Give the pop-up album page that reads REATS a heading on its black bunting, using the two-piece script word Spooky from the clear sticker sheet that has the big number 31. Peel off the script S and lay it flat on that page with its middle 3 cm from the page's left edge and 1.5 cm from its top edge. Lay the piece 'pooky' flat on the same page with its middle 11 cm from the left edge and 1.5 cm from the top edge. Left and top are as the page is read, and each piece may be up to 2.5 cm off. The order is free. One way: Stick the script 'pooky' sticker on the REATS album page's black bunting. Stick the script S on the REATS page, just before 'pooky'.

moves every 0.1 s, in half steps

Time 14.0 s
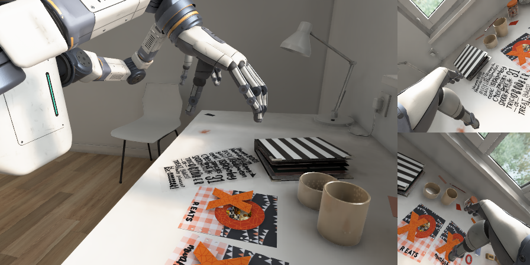C520 R510529355501600500597499475096t515488623i521606624m504606625r487607622l472604602e444504311 L500534456500600500403500526096t515512623i521394624m504394625r487393622l472396602e436526496

hold
Lm500502500
Li498500500m500519499r500511501l500502501
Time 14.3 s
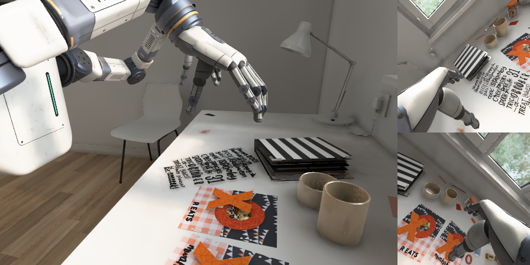C520 R510529355501600500597499475096t515488623i521606624m504606625r487607622l472604602e444504311 L500534456500600500403500526096t515512623i521394624m504396625r487394622l472396602e436526496

Li496500500m500544485r500542494l502524507
Li495500500m501555462r502563467l506554496
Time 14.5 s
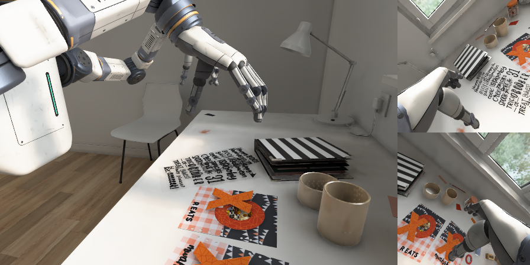C520 R510529355501600500597499475096t515488623i521606624m504606625r487607622l472604602e444504311 L500534456500600500403500526086t515512623i518395624m504429617r487424620l473412608e436526496

Lm502540457r503550448l507560468
Li498500500m502517470l505538455
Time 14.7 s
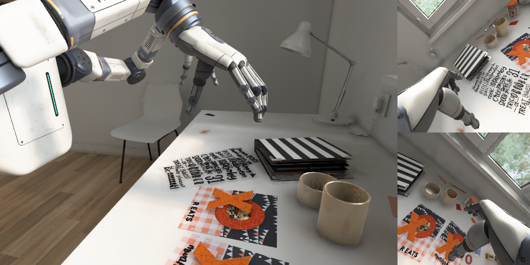C520 R510529355501600500597499475096t515488623i521606624m504606625r487607622l472604602e444504311 L500534456500600500403500526073t515512623i516395624m505453591r489457590l477451597e436526496

Lm501504488l501511465
Lm500501494l500500486
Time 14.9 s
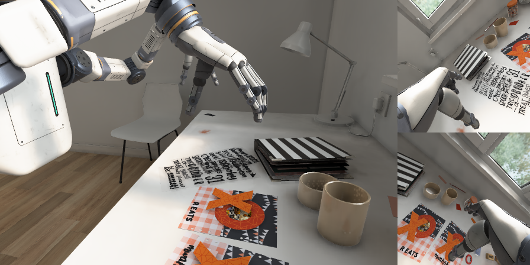C520 R510529355501600500597499475096t515488623i521606624m504606625r487607622l472604602e444504311 L500534456500600500403500526072t515512623i515395624m506457579r490461571l478462564e436526496

Lt500499500i500501500m500500495r500499495l500499494
R495500495 L503506495500498500500t500488501i500511501
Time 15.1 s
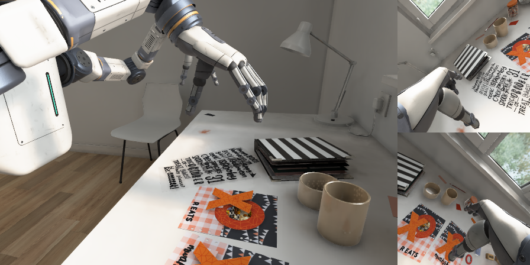C520 R510529355501600500597499475096t515488623i521606624m504606625r487607622l472604602e444504311 L501534456500600500403500526070t515511623i515396624m506457575r490460568l478462561e436526496

R489500488 L508516488500494500500t500485501i500513501
R479500478 L515526476500488500500t500487499i500515495
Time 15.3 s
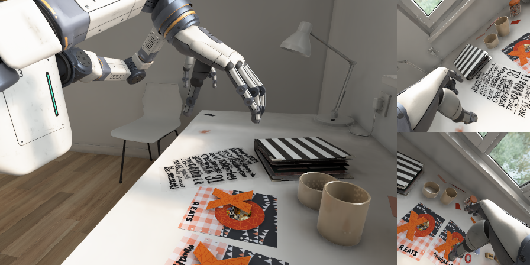C520 R508529353501600500597499475096t515488623i521606624m504606625r487607622l472604602e443505310 L502536454500600500403500523053t515500624i515407625m506456574r490460566l479461560e436526496

R466500468 L521538465500482500500t500489493i500514487
R456500456 L526552458500478500500t500487484i500513483
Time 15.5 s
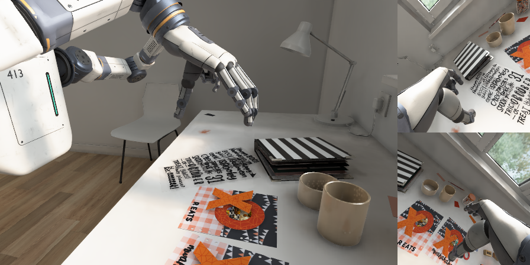C520 R505529350501600500597499475096t515488623i521606624m504606625r487607622l472604602e440505306 L503539451500600500402500518043t515494622i515416619m506456574r490460566l479461560e437525496

R448500448 L530562450500476500500t501490485i501510489
R442500441 L535570443500474500500t501490489i501510495
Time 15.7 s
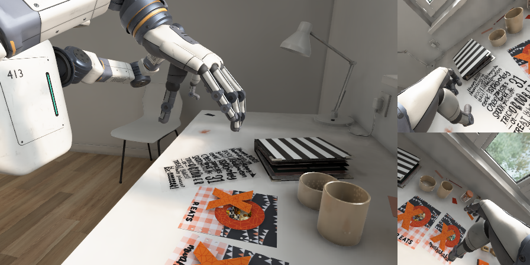C520 R499529344501600500597499475096t515488623i521606624m504606625r487607622l472604602e435506300 L507546446499600500400499509031t516485611i516423609m506457574r490460566l479461560e442530493

R440500441 L535572443500472498500t501489496i501510499
R440500441 L531572446500470498500t501493499i501505500
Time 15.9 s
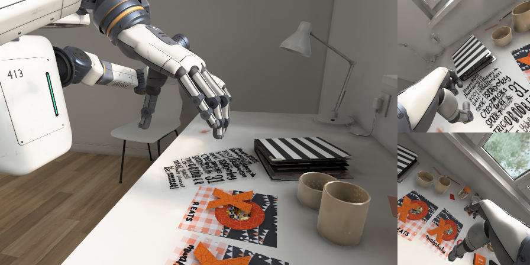C520 R493529338501600500597499475096t515488623i521606624m504606625r487607622l472604602e429507294 L510554439500600500400500498022t517480607i517430608m506457574r490460566l479461560e448536487

R440500439 L530572448502470500500t500497500i500503500
R442500441 L527568455502472500500
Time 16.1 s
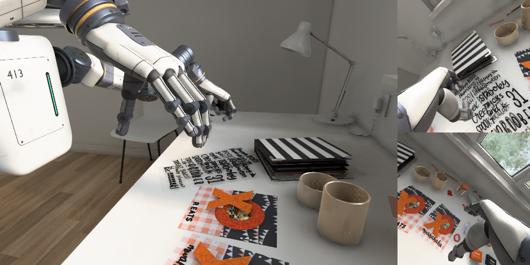C520 R485529329501600500597499475096t515488623i521606624m504606625r487607622l472604602e421508288 L514564432499600500401499484017t517476607i517432608m506457574r490460566l479461560e452541481

R442500441 L526568460500474498500
R442500441 L521562467500474498500t500497500i500501500
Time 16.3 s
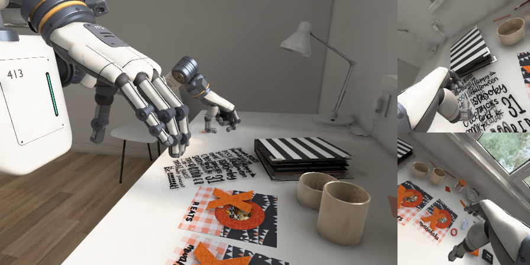C520 R478529323501600500597499475096t515488623i521606624m504606625r487607622l472604602e413509284 L517571428500600499403500474017t517477607i517432608m506457574r490460566l479461560e455546475

R440500439 L518558469500474500500t500499499i500502499
R445500446 L515550476502476500500t501494498i502508497m500500498r500500498l500499498
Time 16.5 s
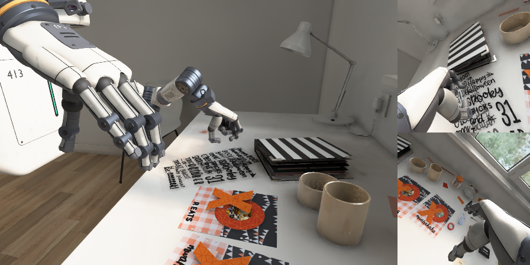C520 R472529316501600500597499475096t515488623i521606624m504606625r487607622l472604602e404510280 L519577424500600500406500465015t517475606i517434607m506457574r490460566l479461560e456550470

R456498456 L512546481502480500500t500499499i500503499m500500499r500500499l500500499
R466500466 L509542484500482498500t501493498i501505498m500500498r500500498l501499498
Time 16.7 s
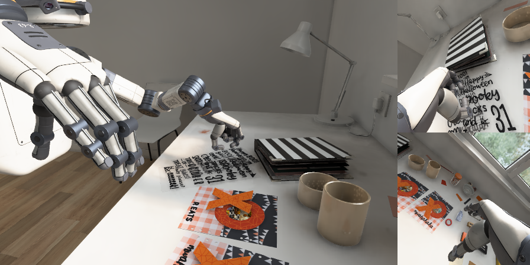C520 R467529312501600500597499475096t515488623i521606624m504606625r487607622l472604602e396511279 L520582423500600500409500458011t517472605i518437606m506457573r490460565l478461559e457552466

R476500475 L508538488500482498500t500501501i499495502m500500501r500500501l501500501
R487500487 L506534490500486500500l500500501
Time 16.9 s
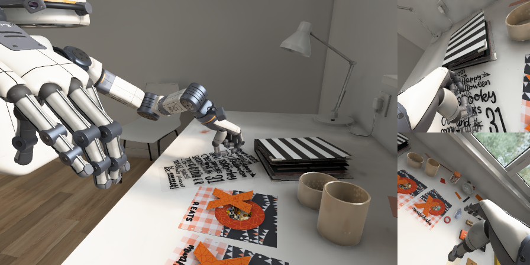C520 R465529309501600500597499475096t515488623i521606624m504606625r487607622l472604602e392511278 L521586421500600500412500452010t517471605i518436607m506457573r490460565l479461559e457554463

L503528493500490500500m500500502
R500500500 L501524496500492500500
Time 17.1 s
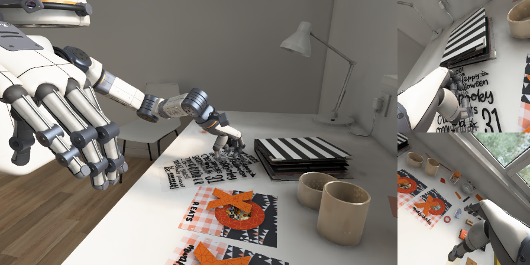C520 R465529309501600500597499475096t515488623i521606624m504606625r487607622l472604602e391511278 L521588421500600500414500450013t517473606i517433608m506457574r490460566l479461559e457555461

L502520498500494500500
L502516500
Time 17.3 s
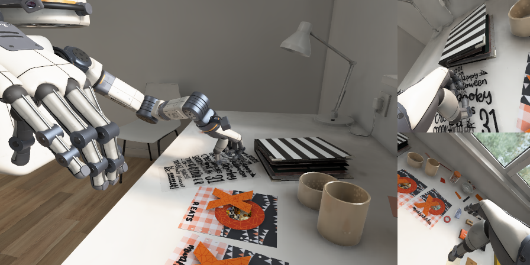C520 R465529309501600500597499475096t515488623i521606624m504606625r487607622l472604602e391511278 L521591420500600500415500447013t517473606i517433608m506457574r490460566l478461559e457556460

L502512500
R500500500502500500500 L500510500
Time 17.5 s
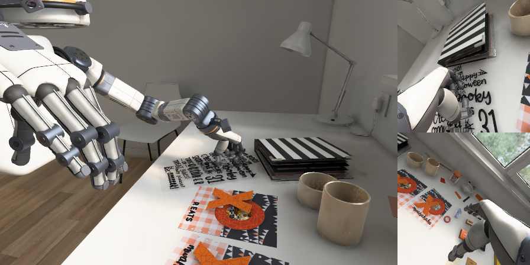C520 R465529309501600500597499475096t515488623i521606624m504606625r487607622l472604602e391511278 L521592420500600500415500447013t517473606i517433608m506457574r490460566l478461559e457557460

L500510498
hold
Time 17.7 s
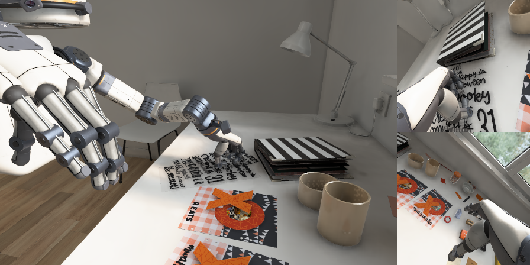C520 R465529309501600500597499475096t515488623i521606624m504606625r487607622l472604602e391512278 L521593420500600500415500447013t517473606i517433608m506457574r490460566l478461559e457557459

hold
hold
L500502500
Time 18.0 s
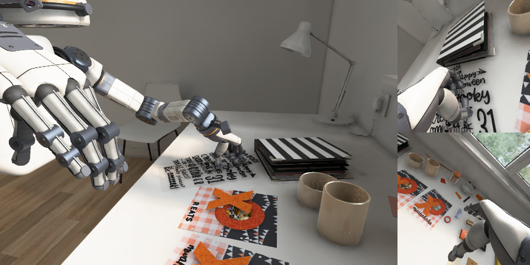C520 R465529309501600500597499475096t515488623i521606624m504606625r487607622l472604602e391512278 L521593420500600500415500447013t517473606i517433608m506457574r490460566l478461559e457557459

L500506498
L497510497
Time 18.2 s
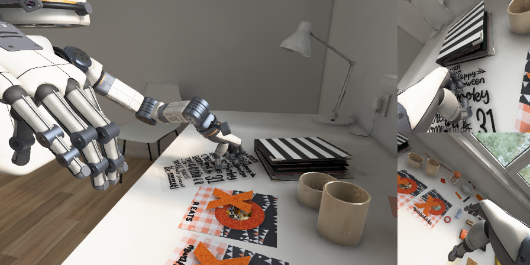C520 R465529309501600500597499475096t515488623i521606624m504606625r487607622l472604602e391512278 L521594420500600500415500447013t517473606i517433608m506457574r490460566l478461559e457557459

L497512495
L499512496
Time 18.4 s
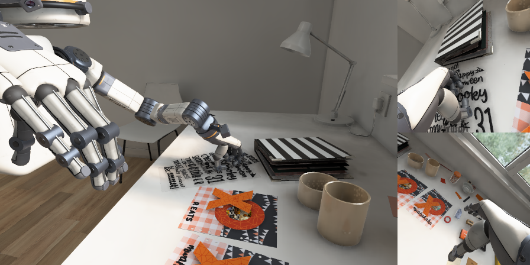C520 R465529309501600500597499475096t515488623i521606624m504606625r487607622l472604602e391512278 L521596419500600500415500447013t517473606i517433608m506457574r490460566l478461559e456558459

L500510498
L500510500
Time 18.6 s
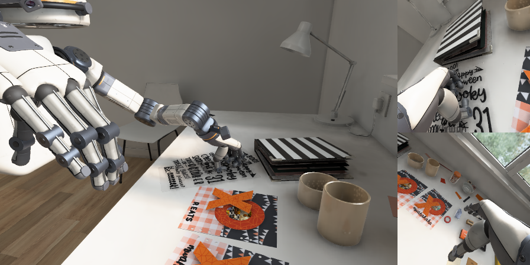C520 R465529309501600500597499475096t515488623i521606624m504606625r487607622l472604602e391512278 L521596419500600500415500447013t517473606i517433608m506457574r490460566l478461559e456558459

L500508500500502500500
L500508500
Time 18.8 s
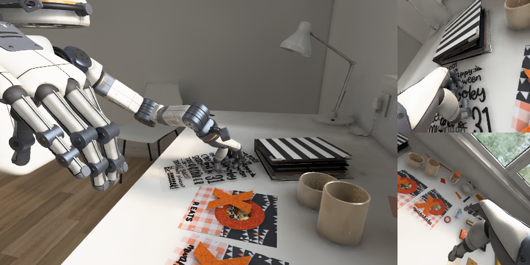C520 R465529309501600500597499475096t515488623i521606624m504606625r487607622l472604602e391512278 L521597419500600500415500448013t517473606i517433608m506457574r490460566l478461559e456559459

L500508500
L500506500
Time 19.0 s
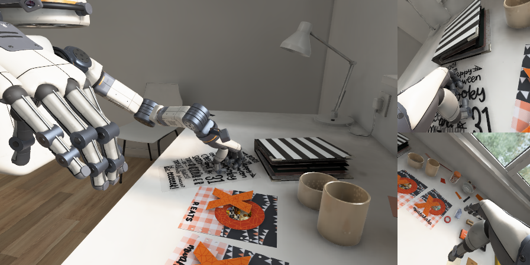C520 R465529309501600500597499475096t515488623i521606624m504606625r487607622l472604602e391512278 L521598419500600500415500448013t517473606i517433608m506457574r490460566l478461559e455559459

L500500500
hold
hold
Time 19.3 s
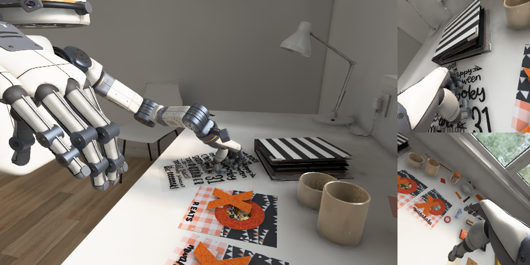C520 R465529309501600500597499475096t515488623i521606624m504606625r487607622l472604602e391512278 L521598419500600500414500448013t517473606i517433608m506457574r490460566l478461559e455559459

hold
hold
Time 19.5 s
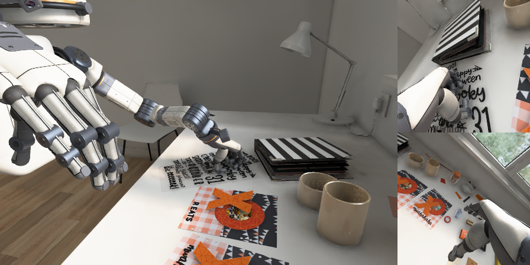C520 R465529309501600500597499475096t515488623i521606624m504606625r487607622l472604602e391512278 L521598419500600500414500448013t517473606i517433608m506457574r490460566l478461559e455559459

Li500501500
hold
L500502500
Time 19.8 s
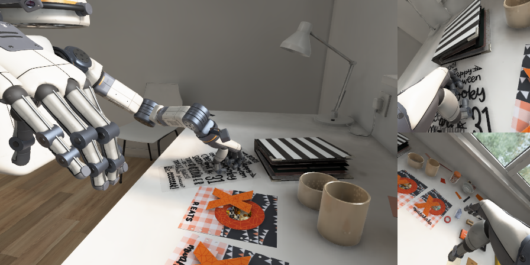C520 R465529309501600500597499475096t515488623i521606624m504606625r487607622l472604602e391512278 L521598419500600500415500448013t517473606i517433608m506457574r490460566l478461559e455559459

L500504500
hold
Li499499500
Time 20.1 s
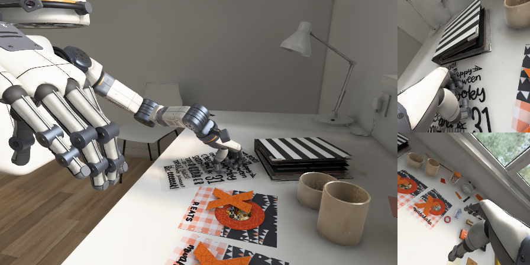C520 R465529309501600500597499475096t515488623i521606624m504606625r487607622l472604602e391512278 L521598419500600500415500448013t517473606i517434607m506457574r490460566l478461559e455559459

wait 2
Lt500495500i500504501
hold
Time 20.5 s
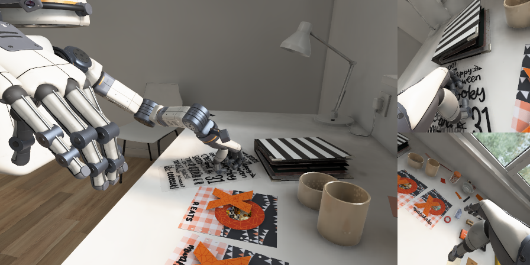C520 R465529309501600500597499475096t515488623i521606624m504606625r487607622l472604602e391512278 L521598419500600500415500448012t517472606i517434607m506457574r490460566l478461559e455559459

Li500504501
Li500505500
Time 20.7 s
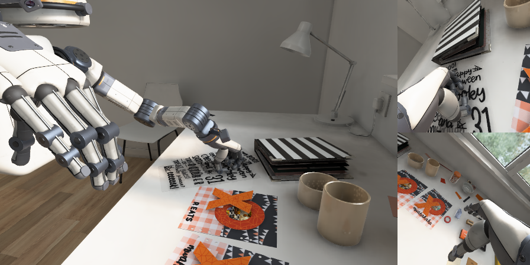C520 R465529309501600500597499475096t515488623i521606624m504606625r487607622l472604602e391512278 L521598419500600500415500448007t517469606i518437607m506457574r490460566l478461559e455559459

Lt500499500
Li500500501
Lt500500499i500501499m500500499r500500499
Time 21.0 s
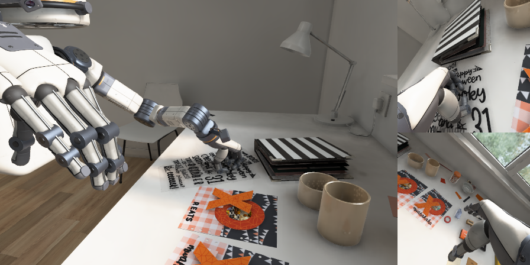C520 R465529309501600500597499475096t515488623i521606624m504606625r487607622l472604602e391512278 L521598419500600500415500448006t517468607i518439608m506457574r490460566l478461559e455559459

Lt501498498i501503498m500500497r500500497l501500497
hold
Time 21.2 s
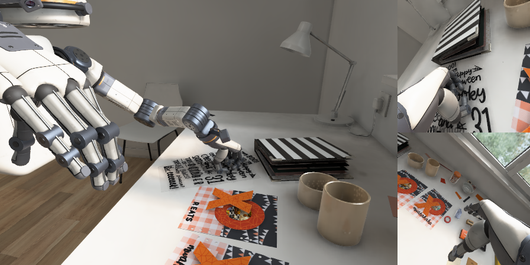C520 R465529309501600500597499475096t515488623i521606624m504606625r487607622l472604602e391512278 L521598419500600500415500448006t517468606i518439607m506457572r490460564l479461558e455559459

Lt501497499i501504499m500500497r500500497
Lm500500497r500500497l500500498
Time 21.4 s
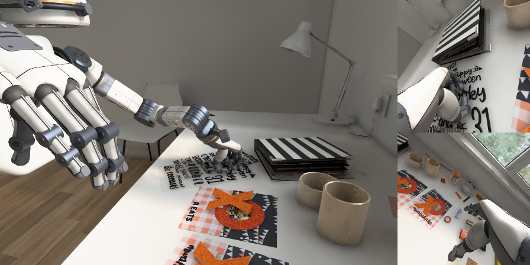C520 R465529309501600500597499475096t515488623i521606624m504606625r487607622l472604602e391512278 L521598419500600500415500448006t518468606i518439607m506457571r490460562l479461556e455559459

Lm500500497l500500498
Lm500500497r500500497l500499498
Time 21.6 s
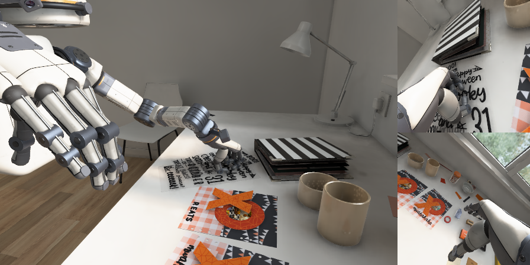C520 R465529309501600500597499475096t515488623i521606624m504606625r487607622l472604602e391512278 L521598419500600500415500448006t518468606i519439607m506457569r490460561l479461555e455559459

L500500500502500498500
L500500500505500493500m500500497r500499498l500499498
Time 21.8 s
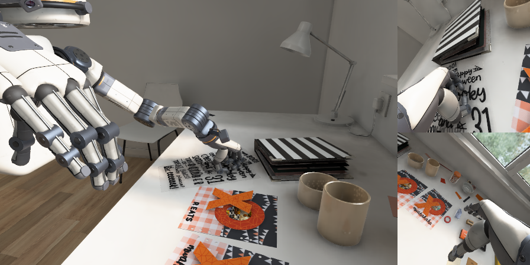C520 R465529309501600500597499475096t515488623i521606624m504606625r487607622l472604602e391512278 L521598419501600501415502448006t518468606i519439608m506457567r490460559l479460554e455559459

L498500498506500490500t500498499i500504499
L498500498508500488500m500499499r499499499
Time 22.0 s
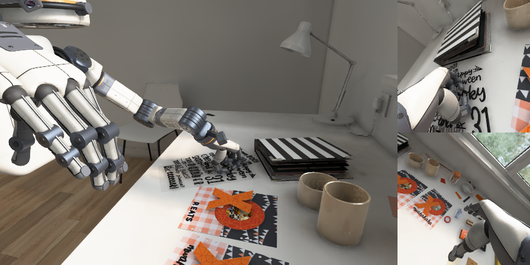C520 R465529309501600500597499475096t515488623i521606624m504606625r487607622l472604602e391512278 L521598419506600503415506448006t518468606i518439608m506457566r490459559l479460553e455559459

L500498500506500490500t499499500i500503499r499499500
L500494500503500495500m500500502r500500501l500500501
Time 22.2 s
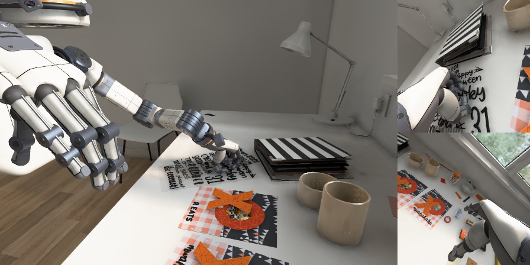C520 R465529309501600500597499475096t515488623i521606624m504606625r487607622l472604602e391512278 L521598419509599505415510448006t518468606i518439608m506456566r490459559l478460553e454560459

L500490502500500500500t500499499
L502482502495500507500r500500501l501500502
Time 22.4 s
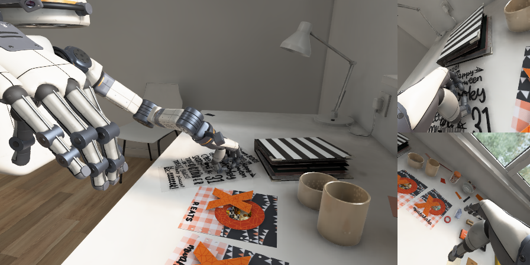C520 R465529309501600500597499475096t515488623i521606624m504606625r487607622l472604602e391512278 L521596419508600505415509448006t517468607i518439608m506456567r490459559l478460554e455560459

L502478502492500512500
L502474500492500512500
